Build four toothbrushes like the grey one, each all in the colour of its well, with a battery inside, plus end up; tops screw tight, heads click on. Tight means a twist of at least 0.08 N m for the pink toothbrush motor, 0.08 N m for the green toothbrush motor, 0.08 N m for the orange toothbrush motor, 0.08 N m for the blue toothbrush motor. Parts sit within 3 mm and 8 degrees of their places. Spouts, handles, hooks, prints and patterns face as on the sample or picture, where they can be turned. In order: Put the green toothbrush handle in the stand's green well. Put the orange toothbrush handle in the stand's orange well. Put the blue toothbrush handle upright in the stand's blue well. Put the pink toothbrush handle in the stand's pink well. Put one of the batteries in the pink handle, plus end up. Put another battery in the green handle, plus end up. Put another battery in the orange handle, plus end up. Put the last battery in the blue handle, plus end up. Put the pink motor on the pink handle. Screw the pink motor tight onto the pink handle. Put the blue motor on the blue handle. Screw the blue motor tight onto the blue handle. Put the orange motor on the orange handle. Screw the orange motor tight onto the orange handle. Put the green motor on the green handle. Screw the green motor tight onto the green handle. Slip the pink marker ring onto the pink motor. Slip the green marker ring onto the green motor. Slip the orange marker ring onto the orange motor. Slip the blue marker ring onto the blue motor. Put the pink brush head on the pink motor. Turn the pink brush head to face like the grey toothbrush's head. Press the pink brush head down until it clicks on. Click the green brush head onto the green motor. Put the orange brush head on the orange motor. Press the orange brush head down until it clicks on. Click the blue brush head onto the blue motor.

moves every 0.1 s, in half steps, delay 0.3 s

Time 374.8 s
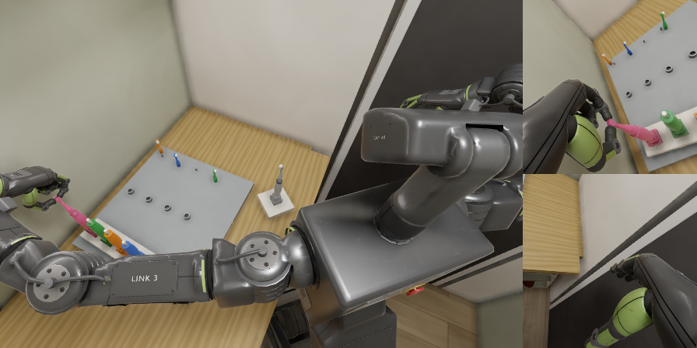C554 R612622384500600500442500582096t515488623i521606624m504606625r487607622l472604602e686604327 L374650335500600500470500405001t517465606i519443607m506456563r490459557l479459551e425615273

L504498499500442502500
L502498498500442502500
L500498498500442500500
L500498498502442500500
L502498498502442500500
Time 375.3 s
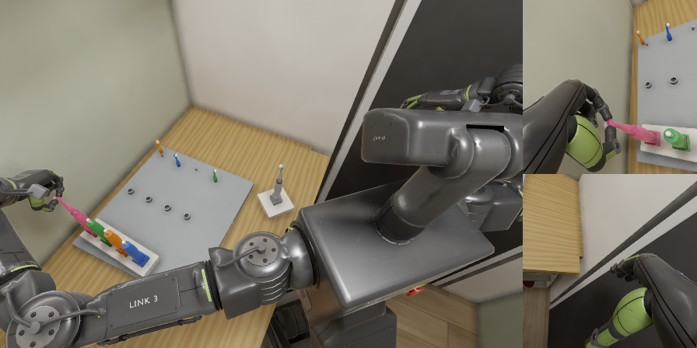C554 R612622383500600500442500582096t515488623i521606624m504606625r487607622l472604602e686604327 L375650335500600499519499402001t517465606i519443607m506455563r490457556l478458551e429612257

L502498498500442500500
L502498500500440500500
L502498500500442500500
L502498498500444500500
L502498500500452500500
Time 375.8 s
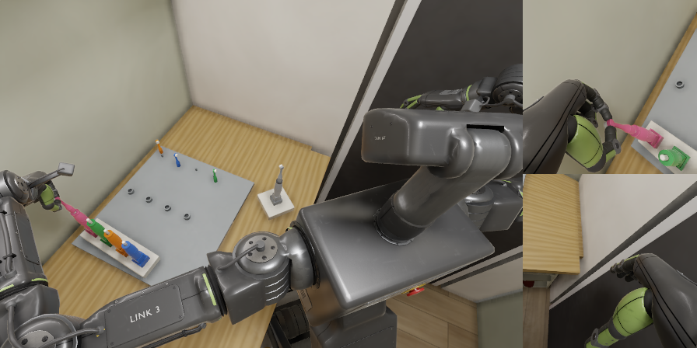C554 R612622383500600500442500582096t515488623i521606624m504606625r487607622l472604602e686604327 L375650334500600500567500426001t517465606i519443607m506455563r490457556l478458551e431609252

L502498500500466500500
L502498500500482500500
hold
hold
hold
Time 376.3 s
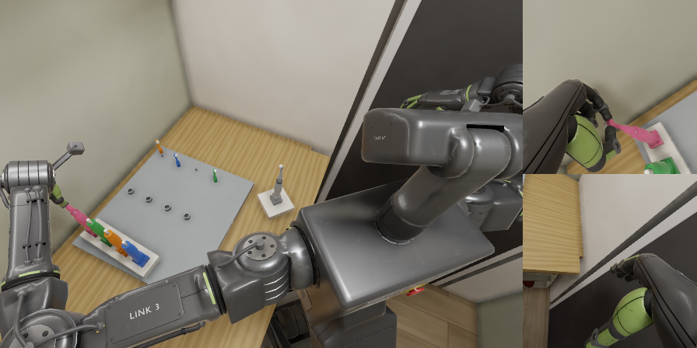C554 R612622383500600500442500582096t515488623i521606624m504606625r487607622l472604602e686604327 L375650333500600500591500459001t517465606i519443608m506455563r490457556l478458551e430609254

hold
L502498502
hold
L502498502
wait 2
L502500502
L502502502t502493497i501507497
L502506500t502492496i501507496
L502508500t502491496i501508496
hold
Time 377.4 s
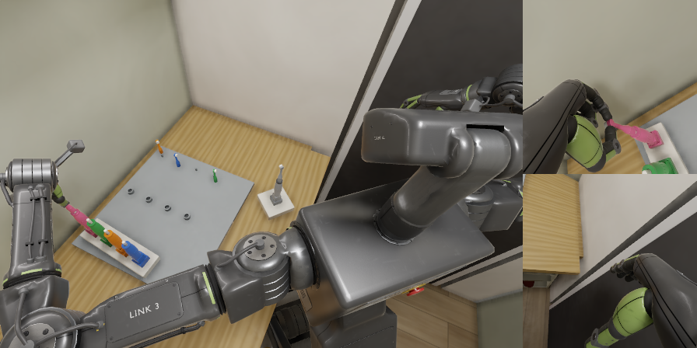C554 R612622383500600500442500582096t515488623i521606624m504606625r487607622l472604602e686604327 L375650334500600500591500460001t517465606i519443607m506455563r490457556l478458551e430610255

L500506500
hold
hold
L500504500t501494498i501506497
L502502500t500498499i500502499
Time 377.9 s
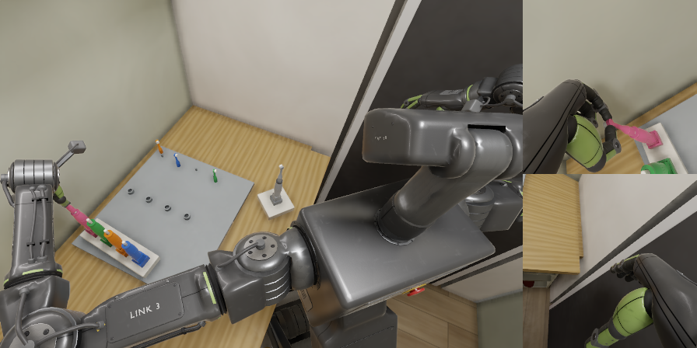C554 R612622383500600500442500582096t515488623i521606624m504606625r487607622l472604602e686604327 L375651334500600500591500460000t518465605i519443607m506455563r490457556l478458551e430610254

L503498505t500501500i500499500
L505494509498504500500t500504501i500497500
L503494507500526500500t500506501i499496500
L503496505500550500500t499512502i498488500m500501505r500502504l501502502
L502498500500570500500t500508501i499490500m500502507r500501504l500501503
L500498500500582498500m500501509r500502507l501502505
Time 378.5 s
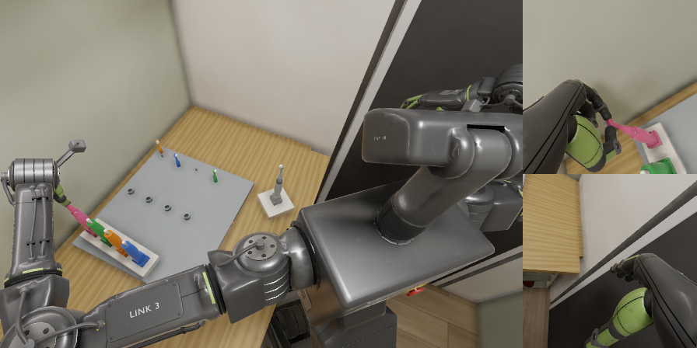C554 R612622383500600500442500582096t515488623i521606624m504606625r487607622l472604602e686604327 L376650335500600500590500456005t517467606i518441607m506455563r490457556l478458551e430609254

L500498500500584498500t500500499m500500506l500501503
L502498502500586500500m500499504r500500504l501502503
L502500502500590500500r500500502l501501503
L501498504502598500500r500500502
L503498505502598500500m500500501l500500502
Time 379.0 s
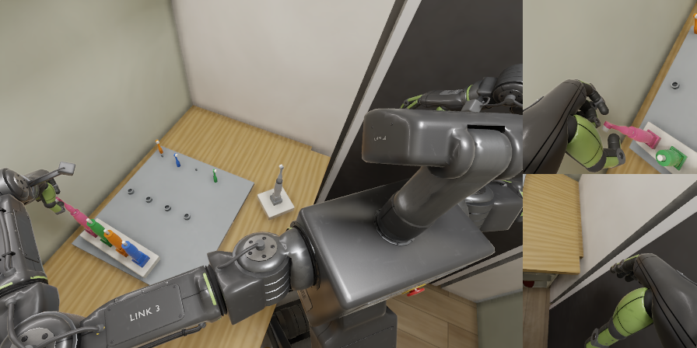C554 R612622383500600500442500582096t515488623i521606624m504606625r487607622l472604602e686604327 L376650335501600499542499409018t517476606i517430607m506457572r490459563l478460556e430610255

L504498503500584500500r500500501
L504500501500562500500
L504498499500532500500
L502496498498510502500
hold
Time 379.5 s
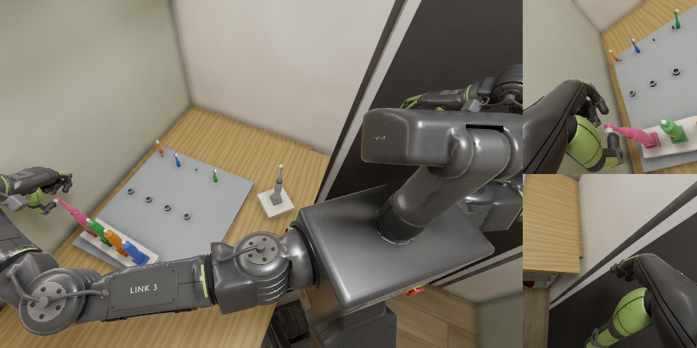C554 R612622383500600500442500582096t515488623i521606624m504606625r487607622l472604602e686604327 L376650336500600500463501407018t517476606i517430607m506456574r490459565l479461559e425616278

hold
hold
L497498495500506500500t500498500i500502500
L495496491500512500500t500495500i500504500
L499496496500510500500i500504500
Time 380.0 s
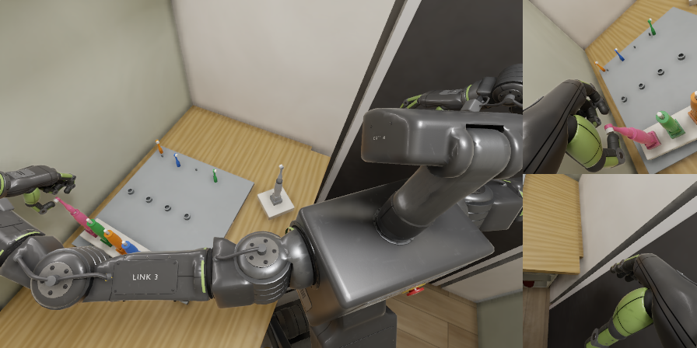C554 R612622383500600500442500582096t515488623i521606624m504606625r487607622l472604602e686604327 L376650335500600500455500411018t517476606i517430607m506456574r490459566l479461559e424616280

Li500504500
Li500504500
Lt500499500i500504500
Lt500503500i500505500
Li500505500
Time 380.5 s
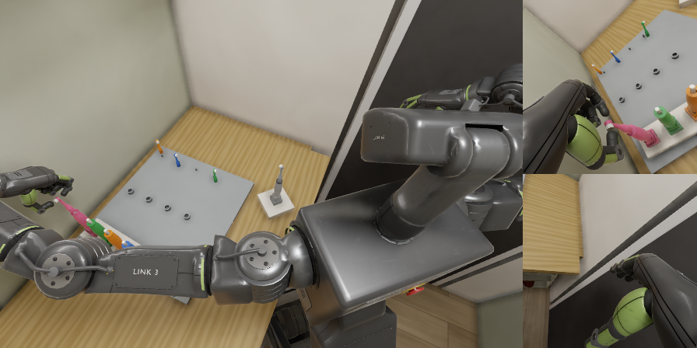C554 R612622383500600500442500582096t515488623i521606624m504606625r487607622l472604602e686604327 L375650334500600500450500414011t517471606i517435607m506456574r490459566l479461559e424615283

Li500505500
Li500505500
Li500505500
Li501505500
Li501505500
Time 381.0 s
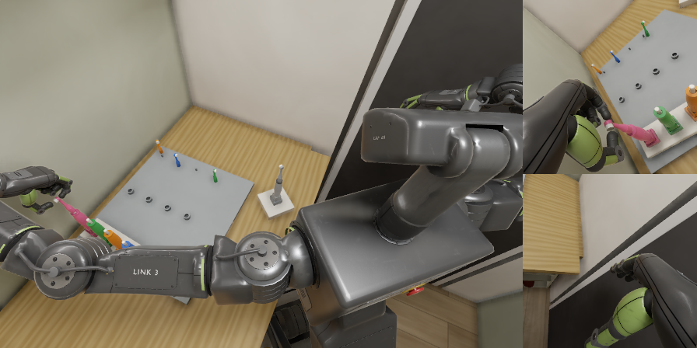C554 R612622383500600500442500582096t515488623i521606624m504606625r487607622l472604602e686604327 L375650334500600500450500414010t517474606i518442608m506456574r490459566l479461559e424615283

Lt500498500i500501499
Lt500497500i500502500
Lt501495500
Lt500499500i500501500
Lt501498499i501503498m500500499
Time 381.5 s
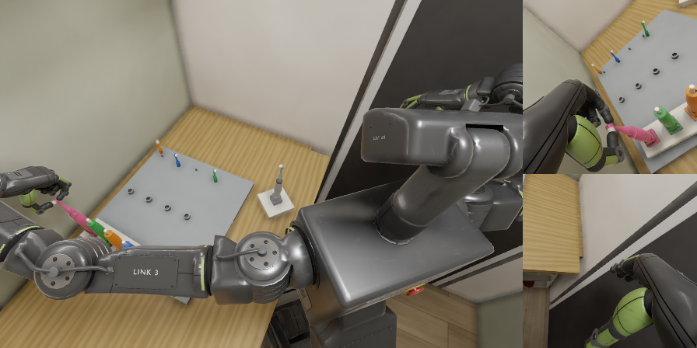C554 R612622383500600500442500582096t515488623i521606624m504606625r487607622l472604602e686604327 L375650334500600500450500414006t517473606i519447608m507456574r490459566l479461559e424615283

Lt500496497i501506495m500500497r500500497l501499498
Lt501493497i502508495
Lm500500497r500500497l501500497
Li501510495m500500497r500500497l500500498
Lm500500497l500500498
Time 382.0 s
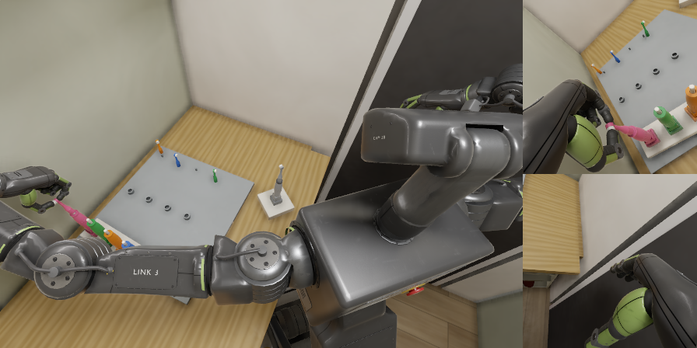C554 R612622383500600500442500582096t515488623i521606624m504606625r487607622l472604602e686604327 L375650334500600500450500414003t518470606i519447608m507456572r490459564l479461558e424615283

Lm500500497r500500497l500500498
hold
L500500500500494500500t500496497i495509493m500500497r500500497l500499498
L500500498500476500500
L500500498500460500500t502496497m500500497r500499498l500499498
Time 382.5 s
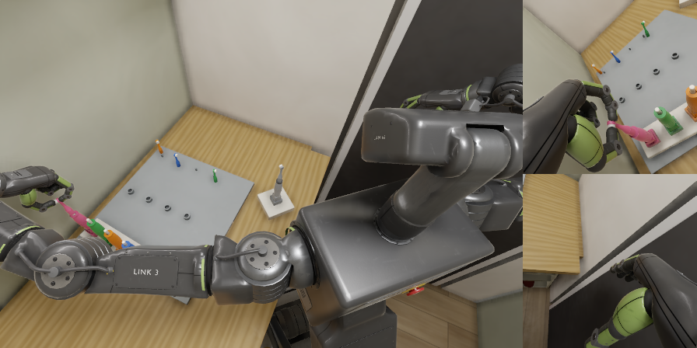C554 R612622383500600500442500582096t515488623i521606624m504606625r487607622l472604602e686604327 L375650334500600500450500414001t518467607i526447609m507456568r490459560l479461555e424615283

L501498496500454500500
L500498498502462500500
L500498500502480500500m500499498r499499499l500499499
L502500502500494500500
hold
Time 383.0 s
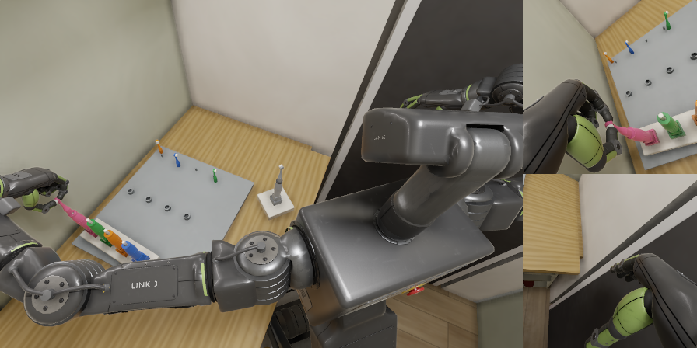C554 R612622383500600500442500582096t515488623i521606624m504606625r487607622l472604602e686604327 L375650334500600499476499403002t518467607i519445609m507456564r490459557l479460552e426615269

Lt500497497r500499499
Lt500496497i503513492
Lt500490494i504518488m500500501r500499500
L501502504t501486491i505521484
L503510507
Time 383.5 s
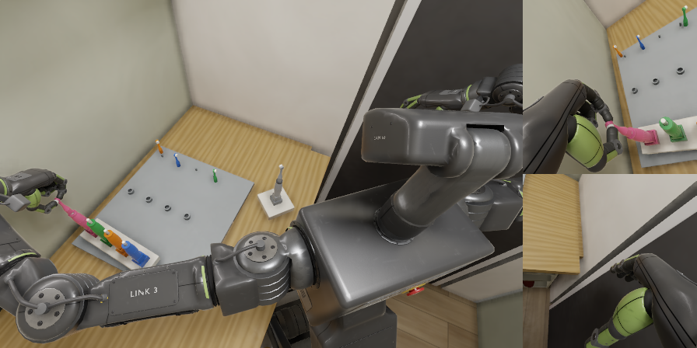C554 R612622383500600500442500582096t515488623i521606624m504606625r487607622l472604602e686604327 L375650334500600500481500402002t519467607i519445609m507455563r490457556l478459551e426615268

L503516505
L502520500i505520485m500500499r500500499
L498522500
hold
hold
L496516501
